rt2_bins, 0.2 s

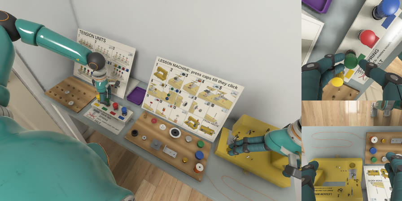R 355 -466 244, 0 0 -100, 0 100 0, 126, tips 0 -75 146, 12 74 147, -12 74 147. L 438 178 74, 0 0 -100, -90 -44 0, 27, tips 0 22 145, 12 -21 147, -12 -21 147. Base. Camera 78 -225 656, 61 25 -75, 44 -90 6

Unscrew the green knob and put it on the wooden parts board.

0 128 128 128 128 128 128 0 128 128 128 128 128 128 128 128 128 128 129 128 127 129 45 201 128 128 128 128 128 128 128 128 128 128 128 128
